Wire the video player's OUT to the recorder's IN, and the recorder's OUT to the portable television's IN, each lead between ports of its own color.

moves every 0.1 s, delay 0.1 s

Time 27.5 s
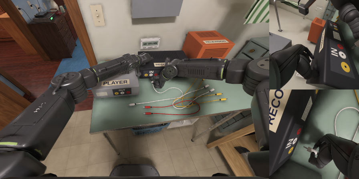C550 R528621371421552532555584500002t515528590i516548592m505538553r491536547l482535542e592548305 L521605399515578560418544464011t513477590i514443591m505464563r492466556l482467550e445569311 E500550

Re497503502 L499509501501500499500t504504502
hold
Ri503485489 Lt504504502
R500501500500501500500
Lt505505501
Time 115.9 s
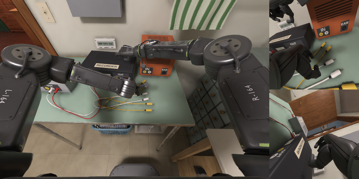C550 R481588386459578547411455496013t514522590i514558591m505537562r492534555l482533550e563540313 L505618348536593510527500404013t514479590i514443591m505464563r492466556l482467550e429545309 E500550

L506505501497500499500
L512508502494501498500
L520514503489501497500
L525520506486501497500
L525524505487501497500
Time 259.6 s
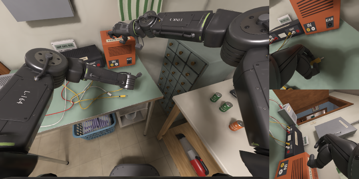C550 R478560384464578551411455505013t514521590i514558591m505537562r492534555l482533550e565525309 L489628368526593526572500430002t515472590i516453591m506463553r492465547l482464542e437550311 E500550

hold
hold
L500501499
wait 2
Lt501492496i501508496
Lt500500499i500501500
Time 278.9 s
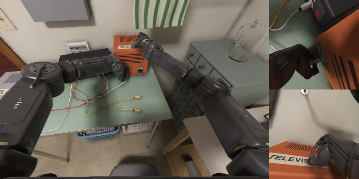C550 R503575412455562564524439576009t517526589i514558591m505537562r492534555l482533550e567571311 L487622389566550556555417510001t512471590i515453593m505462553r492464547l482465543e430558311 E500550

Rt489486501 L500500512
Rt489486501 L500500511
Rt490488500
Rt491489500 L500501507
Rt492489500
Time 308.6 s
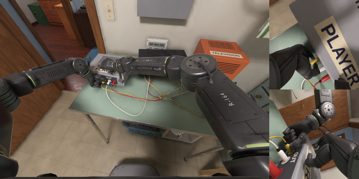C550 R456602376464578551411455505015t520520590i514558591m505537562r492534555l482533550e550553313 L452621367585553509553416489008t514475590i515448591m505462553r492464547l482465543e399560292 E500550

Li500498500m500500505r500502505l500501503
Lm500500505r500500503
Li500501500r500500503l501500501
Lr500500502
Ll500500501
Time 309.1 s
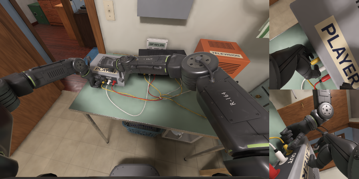C550 R456600376464578551411455505013t514521590i514558591m505537562r492534555l482533550e551552314 L452621367585553509553416489013t514478591i514442591m505463562r492465552l482466547e399560292 E500550

Lr500500502l500500501
Ll500500501
Lr500500501l500500501
R500500498 L501500499l500500501
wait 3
R503499500499501501500 L494493496
R507497500498503503500 L487487492
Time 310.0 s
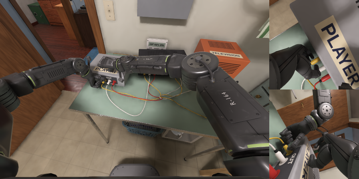C550 R456600376464578551411455505013t514521590i514558591m505537562r492534555l482533550e551552314 L452621367584553509553416489013t514478591i514443591m505463562r492466555l482467549e399560292 E500550

R512494501497504505500 L484485488503504502500
R516492501496506508500 L487488486506509503500
R518491502495506509500 L492492488510514504500
R520491503495507510500 L496495490512518505500
R521490504494507510500 L498497491514520506500
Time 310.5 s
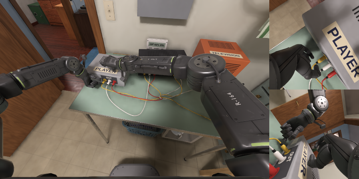C550 R461598377461577550415449512013t514521590i514558591m505537562r492534555l482533550e557554314 L447617363584555506555419480013t514478591i514443591m505463562r492466555l482467549e394558287 E500550

R521491503494508510500 L499498490514520506500
R521490503494508511500 L500499489514520506500
R521490503494508511500 L501500488514520506500
R521490503494508511500 L502500487514520506500e492496491
R521490503494508510500 L502501487514520506500
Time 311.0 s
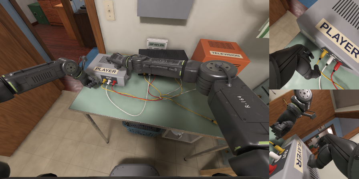C550 R469594379455575548425439526013t514521590i514558591m505537562r492534555l482533550e566558312 L447616359579562494551430450013t514478591i514443591m505463562r492466555l482467549e390557283 E500550

R521490503494508510500 L503500487514521506500
R521491503494507510500 L503501487514521506500
R521491503494507511500 L503501488514521506500
R521491503495507511500 L503501489514520506500
R522490503495508511500 L504501488514520506500
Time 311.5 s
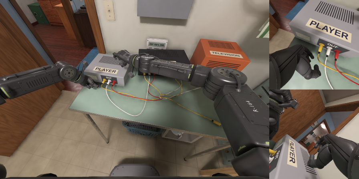C550 R477589380450573546438432539013t514521590i514558591m505537562r492534555l482533550e574563310 L447616354570570486538447425013t514478591i514443591m505463562r492466555l482467549e387557279 E500550

R521490503494508510500 L506500487514520506500
R521490503494508510500 L509500487514520506500
R521490503494508510500 L514500488514520506500
R521491503494508511500 L526501488514520506500
R521490503494508511500 L540501487514520506500
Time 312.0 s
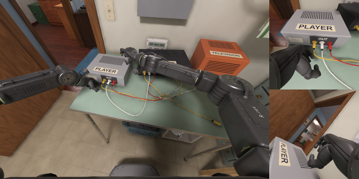C550 R485585382444569546453428551013t514521590i514558591m505537562r492534555l482533550e581568307 L450616349558579482518466408013t514478591i514443591m505463562r492466555l482467549e385557276 E500550

R521491502494507511500e512508492 L555501485513519505500e513502520
R521490503495508510500 L565501483511517504500
R521490503495508510500 L570501482510514504500
R520490503494508510500 L572502481509512503500
R521491503494507510500 L573501481508512503500
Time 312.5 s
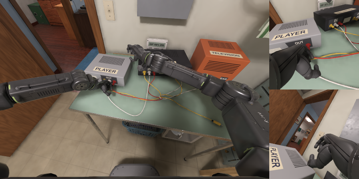C550 R493581384440565547470427562013t514521590i514558591m505537562r492534555l482533550e586572304 L470617344547587483496483402013t514478591i514443591m505463562r492466555l482467549e390559283 E500550

R520490502494507511500 L573501481508511503500e540511535
R520491502494508511500 L573501481508511503500e545510535
R520491502494508510500 L572501481508511503500
R519491502495507509500 L567501482508511503500
R517492502496506508500 L560501483507510502500
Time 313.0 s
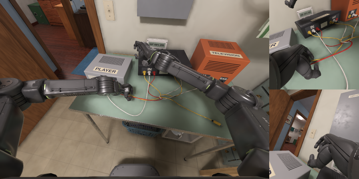C550 R501577385436560548488430571013t514521590i514558591m505537562r492534555l482533550e590576300 L500618337540591486480493402013t514478591i514443591m505463562r492466555l482467549e406564297 E500550

R513494501497505507500 L547501487506507501500
R509496501497504505500 L533501490504505501500
L519501494e517501507
Le508498504
hold
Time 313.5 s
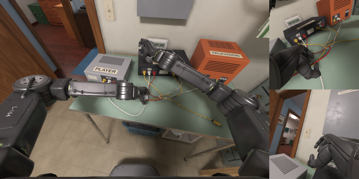C550 R506574386434556549499433575013t514521590i514558591m505537562r492534555l482533550e591577299 L518618333536593489470500404013t514478591i514443591m505463562r492466555l482467549e421567305 E500550

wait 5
R499500498 L499501499
hold
hold
hold
B500499500
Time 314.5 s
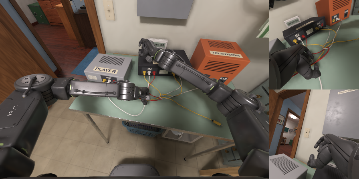C550 R506574386434556549499434575013t514521590i514558591m505537562r492534555l482533550e591577299 L519618333536593489470500405013t514478591i514443591m505463562r492466555l482467549e421567305 E500550

B499493497
B496482492
B493470487
R505500498 B490459482
B488450478
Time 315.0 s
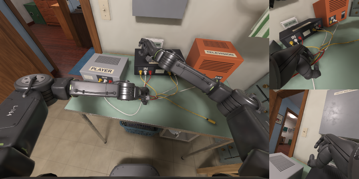C550 R506574386434557549499434575013t514521590i514558591m505537562r492534555l482533550e593577298 L519618332536592489470500405013t514478591i514443591m505463562r492466555l482467549e423567305 E500550

B487444476
B486441475
B486441474
L500500499 B486444475
B488450478
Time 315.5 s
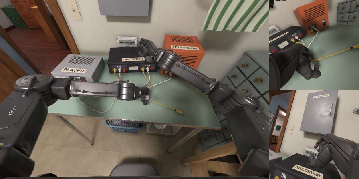C550 R506574386434556549499434575013t514521590i514558591m505537562r492534555l482533550e591577299 L518618332536593489470500405013t514478591i514443591m505463562r492466555l482467549e421567305 E500550

B490458482
B493468486
B496480491
hold
hold
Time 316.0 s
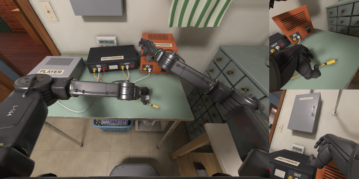C550 R506574386434556549499434575013t514521590i514558591m505537562r492534555l482533550e590577299 L518618333535593489470500405013t514478591i514443591m505463562r492466555l482467549e420567305 E500550

hold
hold
hold
hold
hold
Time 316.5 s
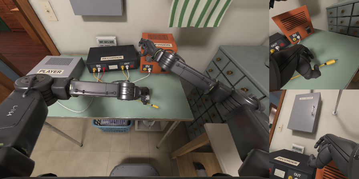C550 R506574386434556549499434575013t514521590i514558591m505537562r492534555l482533550e591577299 L518618333536593489470500405013t514478591i514443591m505463562r492466555l482467549e421567305 E500550

L500501499
L504503498500501500500
L509506496500503500500
L515510494500505500500
L520513492500507500500
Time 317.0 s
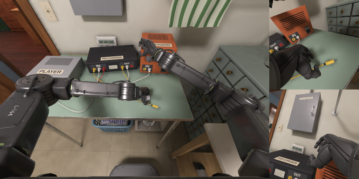C550 R506574386434556549499434575013t514521590i514558591m505537562r492534555l482533550e591577299 L520619332536593488469500405013t514478591i514443591m505463562r492466555l482467549e422567305 E500550

L523517491500509500500
L523520491500509500500
L518522492500507500500
L513522494
L508518496
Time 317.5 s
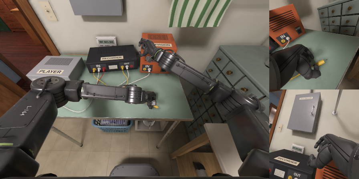C550 R506574386434556549499434575013t514521590i514558591m505537562r492534555l482533550e591577299 L528625329534593484459499409013t514478591i514443591m505463562r492466555l482467549e429571306 E500550

L504514498e505507499
Le502502500
L500504499
hold
hold
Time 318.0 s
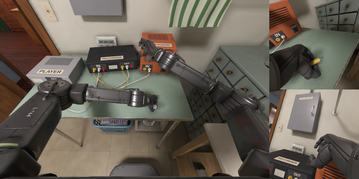C550 R506574386434556549499434575013t514521590i514558591m505537562r492534555l482533550e591577299 L530630329534593484458500409013t514478591i514443591m505463562r492466555l482467549e432574306 E500550

Lt500497500i500502500
Lt500495500i500505500
hold
Li501505500
Li501505500
Lt500499500i501505500
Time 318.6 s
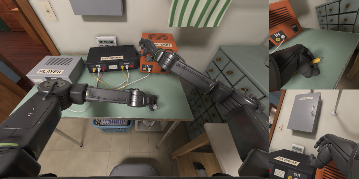C550 R506574386434556549499434575013t514521590i514558591m505537562r492534555l482533550e591577299 L530630329534593484458500409005t515473591i515448591m505463562r492466555l482467549e432574306 E500550

Lt500498500i500505500
Lt500499499i500502499
Lt501492495i501507495m500500498r500500498l501500499
Lt502486492i503513491m500500497l501500498
Lt502485491i503513491r500500498
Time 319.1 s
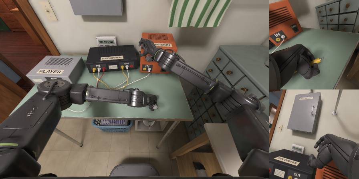C550 R506574386434556549499434575013t514521590i514558591m505537562r492534555l482533550e591577299 L530630329534593484458500409002t515472590i515452591m505463561r492466554l482467549e432574306 E500550

Lt502485492i503514492m500500497r500500498l501500498
Lr500500498l500500498
Li503515492m500500497r500500498
Lt502485492r500500498l500500498
hold
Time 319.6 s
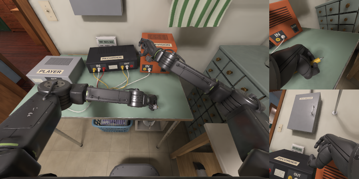C550 R506574386434556549499434575013t514521590i514558591m505537562r492534555l482533550e591577299 L530630329534593484458500409001t515472590i515453591m506463557r492466551l482467546e432574306 E500550

Lm500500498r500500498l500499498
L498496500
L496488502i503514490m500500498r500499498
L492481507500499499500
L488478512498496498500
L485481514496491497500m500499499r500499499l500499499
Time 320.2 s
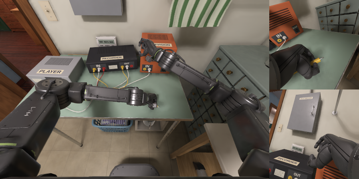C550 R506574386434556549499434575013t514521590i514558591m505537562r492534555l482533550e591577299 L529627330534593484458500409001t515472590i516453591m506463554r492465548l482466544e430572306 E500550

L486486513493486495500e488494498
L487491512491482494500
L488494511490481493500
L487495511490480493500
L486495513490480493500
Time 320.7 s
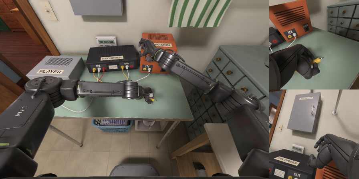C550 R506574386434556549499434575013t514521590i514558591m505537562r492534555l482533550e591577299 L524621335543588483475493403002t515472590i516453591m506462553r492464547l482465543e425570305 E500550

L484496514490480494500
L483495516490480494500
L482496516490480494500
L482496516490480493500
L481496517490479493500e490500496
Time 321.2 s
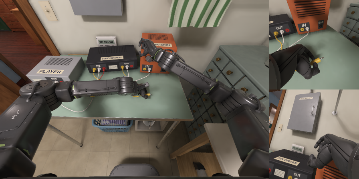C550 R506574386434556549499434575013t514521590i514558591m505537562r492534555l482533550e591577299 L518619341556581484502480402002t515472590i516453591m506462553r492464547l482465543e421573303 E500550

L481495517490480493500
L481495517490480493500
L481495517490480494500
L482496515491481494500
L484496514492482494500
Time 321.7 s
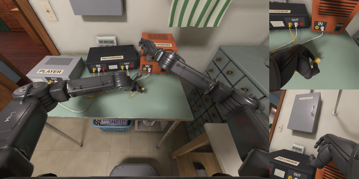C550 R506574386434556549499434575013t514521590i514558591m505537562r492534555l482533550e591577299 L511616349568573491526465410002t515472590i516453591m506462553r492464547l482465543e417573301 E500550

L487497511493485495500
L490497509495489496500
L494498506496493498500
L496499503498496499500
hold
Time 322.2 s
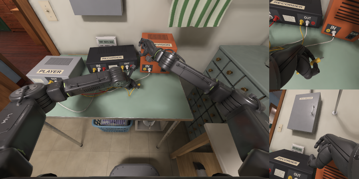C550 R506574386434556549499434575013t514521590i514558591m505537562r492534555l482533550e591577299 L506615354573568498540454421002t515472590i516453591m506462553r492464547l482465543e416574300 E500550

hold
hold
B500500499
B504496489
B510489472
L503502500 B514482456
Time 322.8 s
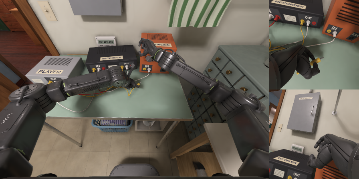C550 R506573386434557549499434575013t514521590i514558591m505537562r492534555l482533550e593577299 L505615354574568499542454422002t515472590i516453591m506462553r492464547l482465543e417574302 E500550

B516479449
B515481453
B511486466
B505494485
hold
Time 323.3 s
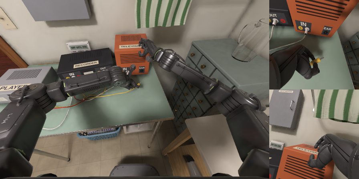C550 R506574386434556549499434575013t514521590i514558591m505537562r492534555l482533550e590577298 L505615354573568499542454422002t515472590i516453591m506462553r492464547l482465543e415574300 E500550

hold
L499500499
hold
hold
hold
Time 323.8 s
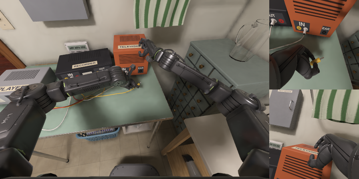C550 R506574386434556549499434575013t514521590i514558591m505537562r492534555l482533550e591577299 L505615354574568499542454422002t515472590i516453591m506462553r492464547l482465543e416574300 E500550

hold
hold
hold
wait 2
R500504494 L497501501499497499500
R500508489 L494501503497494498500
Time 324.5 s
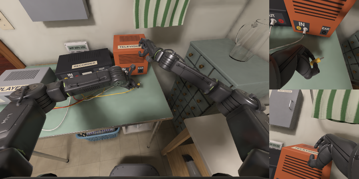C550 R506574386434556549499434575013t514521590i514558591m505537562r492534555l482533550e591577299 L505615354574568499542454422002t515472590i516453591m506462553r492464547l482465543e416574300 E500550

R500513482 L490501506494489496500
R500517476 L487501508492485495500
R500521472 L484501510491482494500
R500524470 L482501511490480494500
R500525469 L482501512490480493500
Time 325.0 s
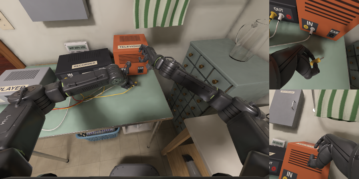C550 R506580378434557549499434575013t514521590i514558591m505537562r492534555l482533550e593583295 L501615357577563506551444435002t515472590i516453591m506462553r492464547l482465543e415575299 E500550

R500526469 L482501512490480493500
R500529473 L482501512490479493500
R500533480e501522480 L482501512490479493500e498499499
R500536491e496521485 L483501512490479493500
R500536502e491519490 L484501512490480493500
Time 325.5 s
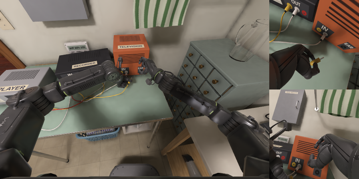C550 R506591368434556549499434575013t514521590i514558591m505537562r492534555l482533550e596593286 L493615363579557521560431461002t515472590i516453591m506462553r492464547l482465543e414576298 E500550

R500534514e486516496 L485502511490480493500
R500531521e483512502 L486502510490480493500
R500528526e480509505 L488503509490479493500
R500527528e478509507 L490503508490479493500
R500528527e476509507 L491503507490479493500
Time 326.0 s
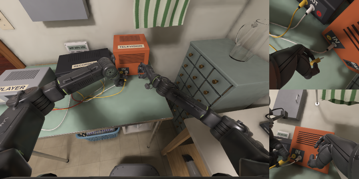C550 R506604375434556549499434575013t514521590i514558591m505537562r492534555l482533550e590600284 L487615368577553536560421489002t515472590i516453591m506462553r492464547l482465543e414576298 E500550

R500529525e475510506 L490504508490480494500
R500529521e475510504 L486509516493486496500
R500527516e477510502 L483514524496492497500
R500523510e482509499 L485517525
R500517505e487508498 L489516520
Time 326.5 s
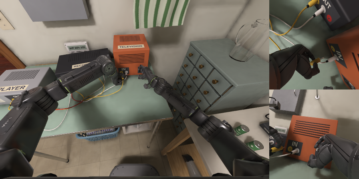C550 R506615384434556549499434575013t514521590i514558591m505537562r492534555l482533550e581604286 L482618375572552546554416510002t515472590i516453591m506462553r492464547l482465543e416577299 E500550

R500511501e492505498 L494511512
Re496503499 Lt502483491i503516490r499499499
R500502499
hold
hold
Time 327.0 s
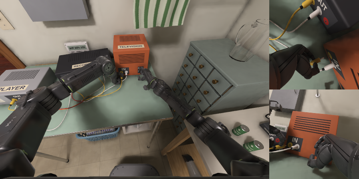C550 R506619385434556549499434575013t514521590i514558591m505537562r492534555l482533550e577606285 L480622379572552546553416510002t515472590i516453592m506462553r491464547l482465543e418578300 E500550

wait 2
L500500503499501500500t502482489i503517488
L500499507497501500500
L500499510
L500500511
L499500512
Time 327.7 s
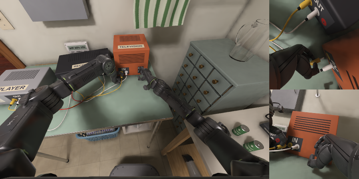C550 R506619385434556549499434575013t514521590i514558591m505537562r492534555l482533550e577606285 L480622381572553544554416512002t514472590i516453592m506462553r491464547l482465543e421577301 E500550

L498500512
L499500509
hold
hold
hold
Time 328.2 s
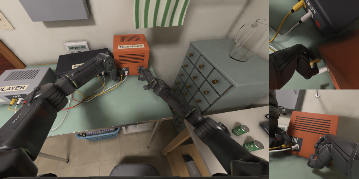C550 R506619385434556549499434575013t514521590i514558591m505537562r492534555l482533550e577606285 L479622385573553544554416512001t513471590i516452592m506462553r491464547l482465543e424576303 E500550

hold
hold
hold
hold
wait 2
R499491495500501500500
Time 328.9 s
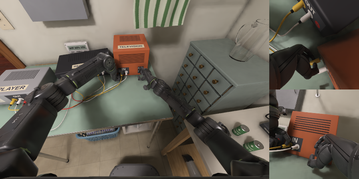C550 R506619385434556549499434575013t514521590i514558591m505537562r492534555l482533550e577606285 L479622386572553544554416512001t513471590i516452592m506462553r491464547l482465543e424576303 E500550

R497481490500503500500
R493466482500505500500e518491501
R491455477499507500500e520487504
R488445478499508500500
R487440485498509499500
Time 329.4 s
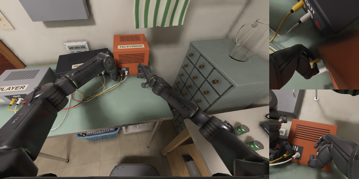C550 R504607380437557553504434575013t514521590i514558591m505537562r492534555l482533550e582603285 L479621386572553544554416512001t514471590i516452592m506462553r491464547l482465543e424576303 E500550

R487439501498510499500 L500500499
R487441519498511499500
R488448535498510499500e473468537
R490454547498510499500e467464537 Lt504482490
R491458553499511499500e462461536
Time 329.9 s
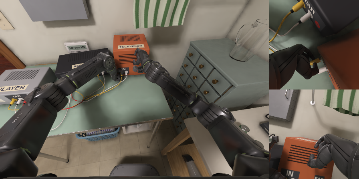C550 R499584386446559560514436576013t514521590i514558591m505537562r492534555l482533550e579594295 L479621386572553544554416512001t514471590i516452592m506462553r491464547l482465543e424576303 E500550

R491463555499511499500
R491478551499510499500 Li503518488
R492495545499507499500
R495509531
R497516518500502500500
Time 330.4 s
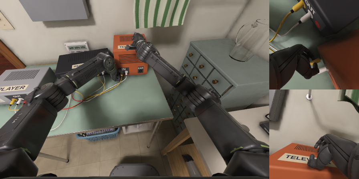C550 R496574407454561565522438575013t514522590i514558591m505537562r492534555l482533550e563580307 L479621386572553544554416512002t514472590i516453592m506462553r491464547l482465543e424576303 E500550

R500515507
R500514504
Rt497496501
Rt495494501
Rt494493502
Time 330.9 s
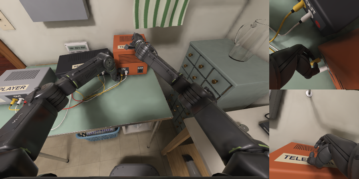C550 R495575410455562564523438575008t518527589i514558591m505537562r492534555l482533550e558579309 L479621386572553544554416512002t515472591i516453592m506462553r491464547l482465543e424576304 E500550

Rt493491502
Rt493490503
Rt492488503
R500512501t491486503
R500513501t490485502
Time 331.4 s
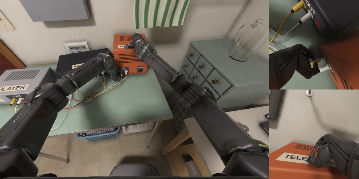C550 R495575410455562565523438575006t518529589i514558591m505537562r492534555l482533550e558579309 L479621386572553544554416512002t515472591i516453592m506462553r491464547l482465543e425576304 E500550

Rt490483503
R501513500t489480503
Rt488478503
hold
Rt488480502
